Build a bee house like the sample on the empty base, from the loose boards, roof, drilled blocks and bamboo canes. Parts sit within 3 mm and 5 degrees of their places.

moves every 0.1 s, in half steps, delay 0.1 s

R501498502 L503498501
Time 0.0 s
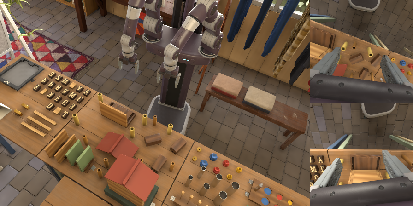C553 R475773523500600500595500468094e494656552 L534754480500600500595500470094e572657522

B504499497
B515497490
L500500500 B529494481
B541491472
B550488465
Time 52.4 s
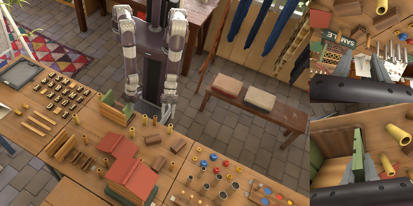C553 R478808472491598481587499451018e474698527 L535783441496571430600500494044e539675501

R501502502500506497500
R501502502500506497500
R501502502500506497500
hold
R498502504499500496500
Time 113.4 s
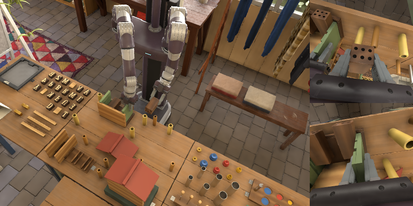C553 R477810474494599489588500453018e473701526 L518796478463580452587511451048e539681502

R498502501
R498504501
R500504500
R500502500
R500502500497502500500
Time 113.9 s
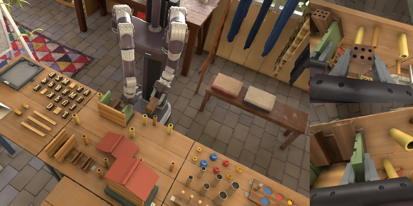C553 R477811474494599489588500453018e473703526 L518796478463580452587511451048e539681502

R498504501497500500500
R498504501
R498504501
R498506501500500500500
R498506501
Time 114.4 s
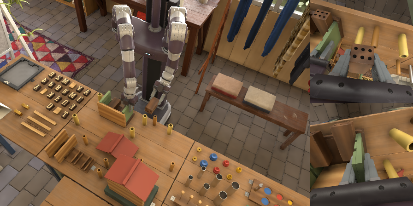C553 R477813474494599489588500453018e473704525 L518796478463580452587511451048e539681502

R500506503
hold
hold
R500502503499500498500
R500502503502500499526
hold
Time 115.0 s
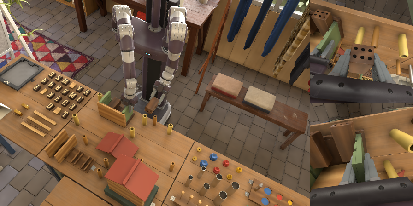C553 R477814473495599489588500453019e473705525 L518796478463580452587511451048e539681502

hold
hold
hold
hold
hold
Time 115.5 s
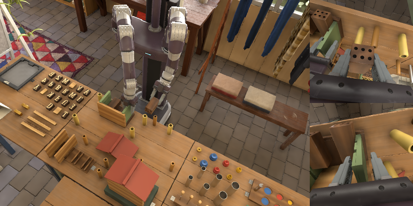C553 R477814474495599490588500453044e473705525 L518796478463580452587511451048e539681502

R498472501 L491478507497502500500
R498446501 L480456516494502499500
R498418504 L466444527493504501500
R493408513 L458446534494506502500
R477410536503502500500 L464460529
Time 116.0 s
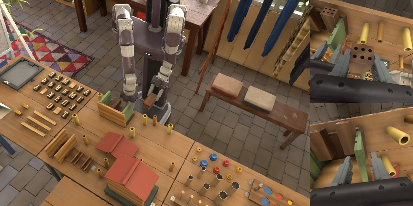C553 R476800474495599489588500453044e472693529 L512786483462578450586509449048e534672510

R456422563508508501500 L469476522498504501500
R434440581511514501500 L458484528500506500500
R417452589512516503500 L438486541502508499500
R406462588510512500500 L418494558502508499500
R401470587502506496500 L403508565503508498500
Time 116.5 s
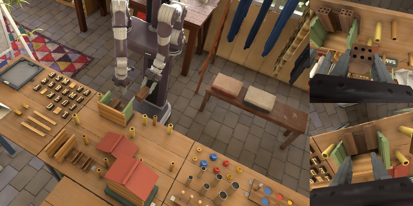C553 R459784493494600496584503445044e462674540 L499782492461578452583508445048e521668520

R397476579492496496500 L400530564502506496500
R398480574483490498500 L408548555501502494500
R399482565473498504500 L429556539499498496500
R398484561465512510500 L450554527499496496500
R398486555461524516500 L470542516498496497500
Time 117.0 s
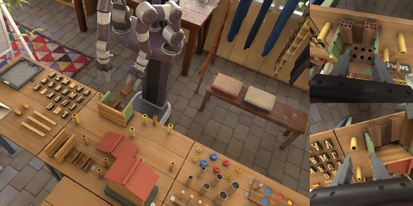C553 R433780511494597477584493446044e447663557 L477794503465581452583504445048e497679531

R397488554461530518500 L481534508499496498500
R386488555466524525500 L483546501499492498500
R372490561472516532500 L480566498498490497500
R371494562482514538500 L482566497498492497500
R374496560487516536500 L488554497499494498500
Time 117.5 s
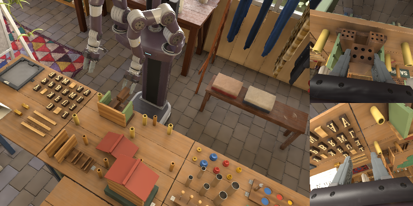C553 R404777526468583454575493434044e436664568 L472808504470581449587501451048e486693533

R382498551492520529500 L496530498499496498500
R392502545495524519500 L503510500500498500500
R420502531496522511500
R445502518498516507500
R451504509498512507500 L503498500
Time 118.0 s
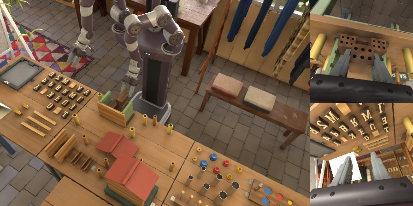C553 R380778535449574457564499423044e424669571 L471813503472581448588500452048e484697533

R447506504498512507500
R446510497497510505500
R450512491497506505500
R469508494497504505500
R490500497
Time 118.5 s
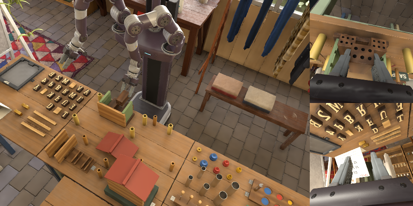C553 R367781534443571458558499419044e418674570 L471813503472581448588500452048e484697533

hold
hold
hold
hold
R504498499
L503498498
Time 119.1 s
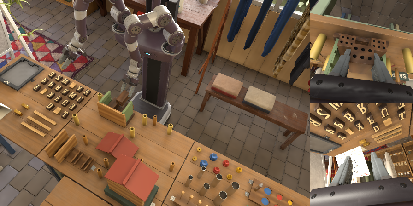C553 R367781534442570458558499419044e418675569 L471813503472581448588500452048e484697533

L504498499
hold
R503498500
hold
L502500499496500495500
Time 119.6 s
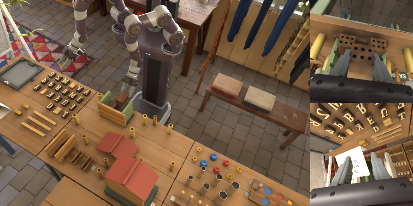C553 R367781533442570458558500419044e418675569 L471813503472581448588500452048e484697533

L501504494492498486500
L502506493489498480500
L502506496491498482500
L502508499493498488500
L501508502495500491500
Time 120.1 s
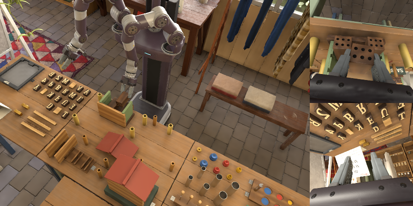C553 R367781533442570458558500419044e418675569 L471815502484580442588485454048e479699536

L500506503
L498502504
L497500505
L497498505500500503500
L495498504501500504500
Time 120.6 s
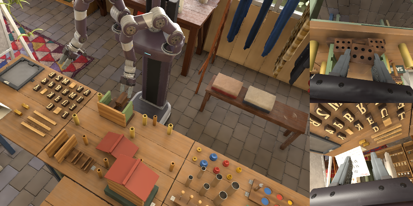C553 R367781533442570458558500419044e418675569 L470816503485580441587483454048e478701537

L495500504
L498500501504500505500
L501502502503500508500
L504504499505500509500
L504506499506500511500
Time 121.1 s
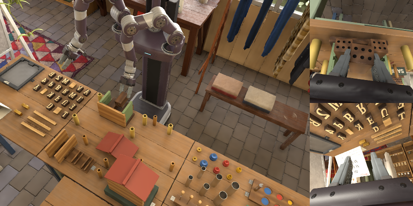C553 R367781533442570458558499419044e418675569 L469816503481580443588489454048e479701536

L506508498507500512500
L507508499506502511500
L506506501505502506500
L503500500
hold
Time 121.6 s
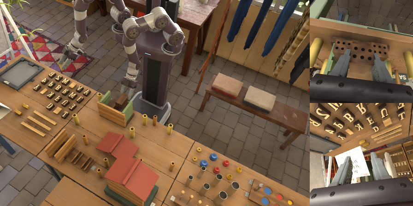C553 R367781533442570458558500419044e418675569 L470818502475581447589497454048e481702533

hold
hold
L503520500500498503500
L502540499
L498540491
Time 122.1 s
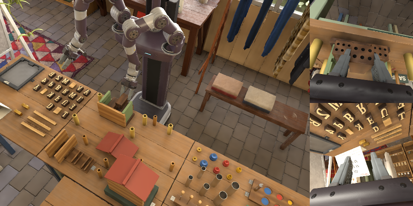C553 R367781533442570458558500419044e418675569 L470822502474581447589498455048e480707532

L492524481501500502500
L489512470
L485504466
L487498467
R503498500 L490498475
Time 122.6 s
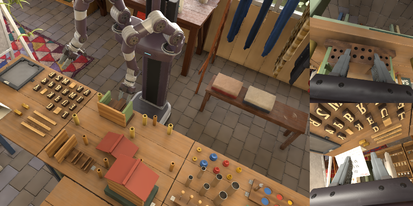C553 R367781533442570458558500419044e418675569 L466826495474581447589499454048e481710526

L494498487
L501498494498500501510
L503498500
hold
hold
hold
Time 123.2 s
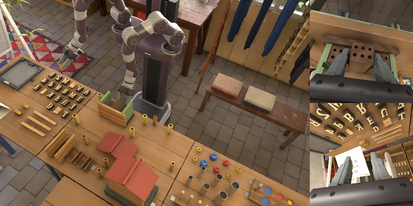C553 R367781533442570458558500419044e418675569 L465826493474580447589499454058e481711525

hold
hold
hold
L504500502
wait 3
L510498515
L517498530
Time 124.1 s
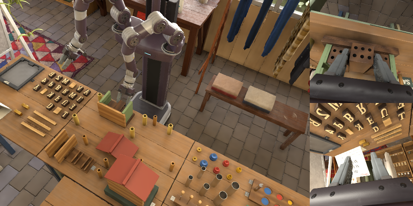C553 R367781533442570458558500419044e418675569 L466826494474580447589499454058e481711526

L521498539
L521498537
L515498522
hold
hold
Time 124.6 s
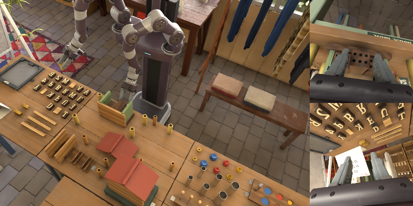C553 R367781534442570458558499419044e418675569 L469826501474580447589499454058e480711531

L503500500501500502460
L501500502501500502460
L501498502500500500470
hold
L502498499
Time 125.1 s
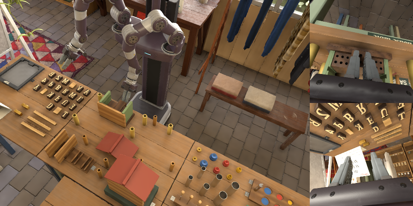C553 R367781533442570458558499419044e418675569 L469826501473581447589499454014e480711531

L497498490
L492498481
L491498476
L490498475
L490498475
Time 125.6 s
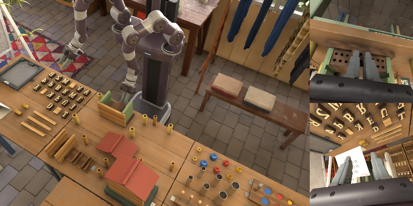C553 R367781533442570458558500419044e418675569 L467826496473581447589499454014e481711527

L490498477
L494498487
hold
L503498500
hold
L502498503
L511500517
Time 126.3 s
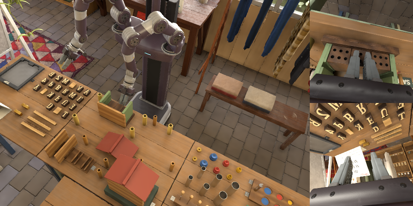C553 R367781533442570458558500419044e418675569 L465826493473581447589499454014e481711525

L517500528
L510498515
L499498496
L493500482
L492500481
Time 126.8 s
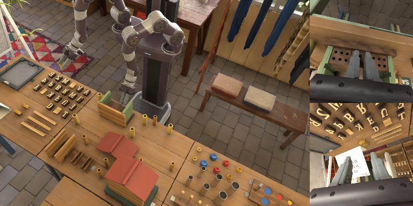C553 R367781534442570458558499419044e418675569 L466826495473581447589499454014e481711526

L496498488
hold
hold
L503498500
R506496498500500500540 L504496502
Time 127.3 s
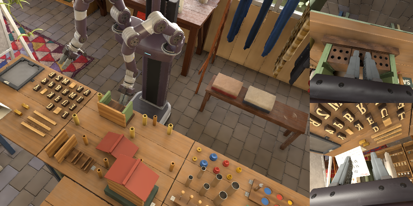C553 R367781534442570458558499419044e418675569 L465826493473581447589499454014e481711525

R520492489503496500540 L513488520
R535490480504494502533 L523478538
R538494480506494501500 L528468539502500499500
R533504481506496501500 L531466529502502496500
R540516476510494500500 L534460517502502496500
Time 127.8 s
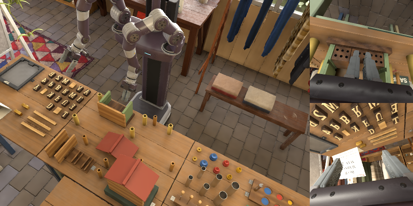C553 R374780529444572459561503421094e422673566 L470820500474581448589499454014e482704530

R553530468513492500500 L541456506503500495500
R569544458518490501500 L563444493505494493500
R579552455522488503500 L592432480505486491500
R571546461520488502500 L610430468507478492500
R550534473511490501500 L614436457506474495500
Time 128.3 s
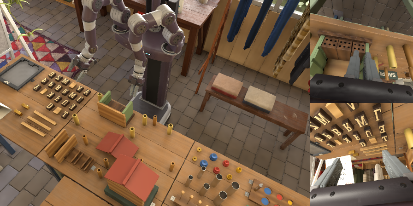C553 R390792519446577467568516428094e430680551 L489805497483585450592496461014e494687524

R526516484504494499500 L616442453503470498500
R509504495 L617446451502466499500
L616448446498462501500
L610452446495462504500
L590464456495470504500
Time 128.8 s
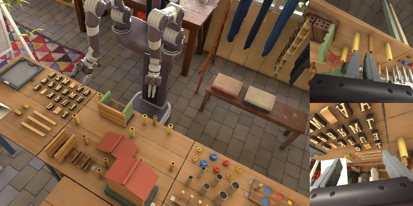C553 R393794517447578467570517430094e431682548 L518791484496586449599498489014e520673514

L566474468494478502500
L550480476494484499500
L542482479494486499500
L542484479494486499500
L545482477493486501500
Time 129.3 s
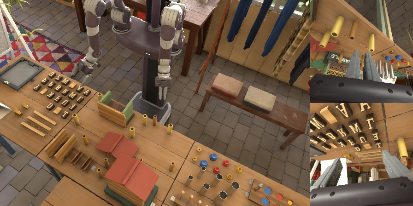C553 R393794517447578467570517430094e431682549 L531786477502584445600500504014e531669513

L550480473493486501500
L553478470493486501500
L559478468492486499500
L561476467490484500500
L559476468490486500500
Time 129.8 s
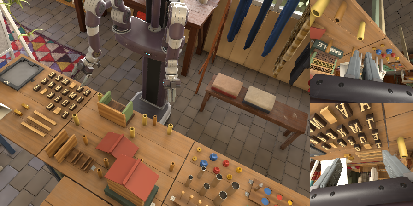C553 R393794517447578467570517430094e431682549 L546781469508580440599502516014e541667514

L555478469490488497500
L548482474492490496500
L545484477492490496500
L547482475492492496500
L550480473492492496500
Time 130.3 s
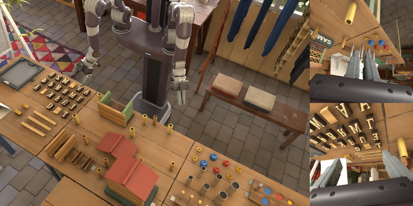C553 R393794516447578467570517430094e431682548 L559777461515575435597501524014e547666514

L547482475492492496500
L542484479493492498500
L539484479493494498500
L541484478492494496500
L544484475491494495500
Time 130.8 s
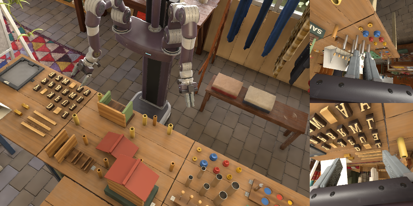C553 R393794516447578467570517430094e431682548 L570773454521570432595501530014e553666514

L547482475492492496500
L550480473492492496500
L548482474491494495500
L530488483
L512494496
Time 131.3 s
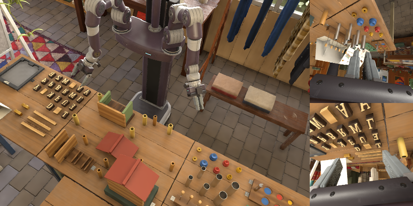C553 R393794516447578467570517430094e431682549 L582769447527565428594500535014e557667513

hold
hold
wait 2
R500498503
R498498504 L497498502
hold
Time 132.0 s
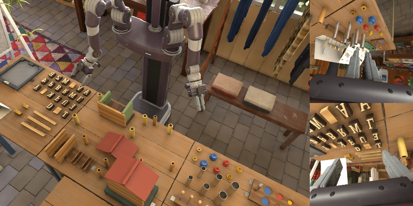C553 R393794517447578467570517430094e431682549 L581769447527564428594500535014e557667513

hold
hold
hold
B505506500
R500500503 B514516499
B524527498
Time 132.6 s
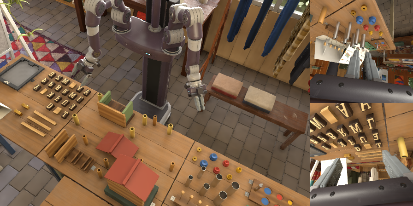C553 R393794516447578466570517430094e432682545 L582768447527564428594500535014e558667509

B532535498
B538541497
B541545497
B541545497
B538542497
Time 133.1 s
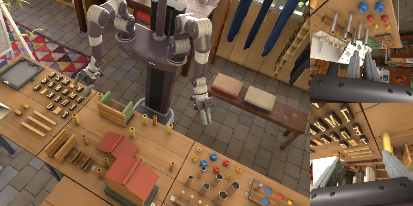C553 R402794490447578467569517430094e441682519 L589769418526565428594500534014e566667481

B532535498
L499494508 B524527499
B515517499
B508506499
B511500500
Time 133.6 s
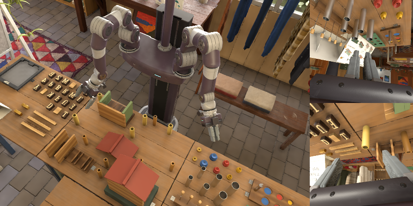C553 R408794472447578468568518429094e446682504 L595769399526565428594500533014e571667466

B523499500
B538500500
B549500500
B555500500
B556500499
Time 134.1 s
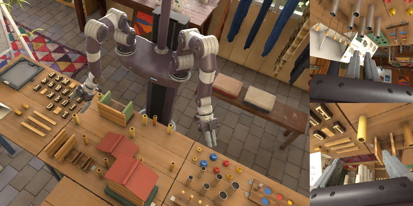C553 R398794458447578467569517429094e435682486 L586769385526564428594500533014e561667448

B553500499
B546500500
B535500500
B521500500
hold
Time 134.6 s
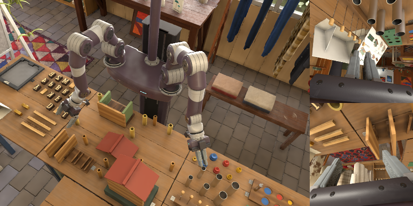C553 R386795437447578468568517429094e425682468 L573769364526565428594499533014e550667430

hold
hold
hold
hold
hold
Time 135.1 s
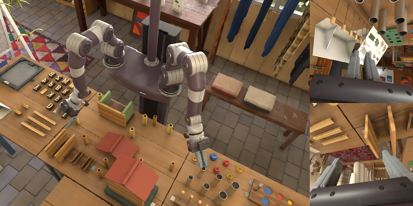C553 R386794437447578467568517429094e425682468 L574769364526564428594500533014e550667430

hold
hold
hold
hold
R515502496503496500500
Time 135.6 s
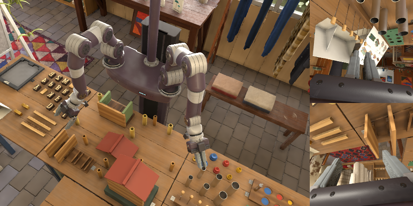C553 R386794437447578468568517429094e425682468 L573769364526564428594500533014e550667430

R532506489506492501500
R547510482507490502500
R552512478508490504500
R543512480507492505500
R525512487505496503500
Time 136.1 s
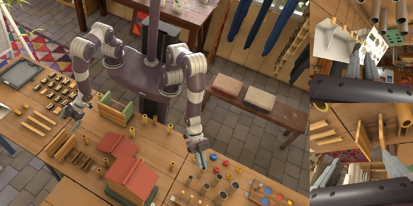C553 R396797432447579469573523435094e433684462 L573769364526564428594500533014e550667430

R513516487504498502500
R507520489503498500500
R503514495
hold
hold
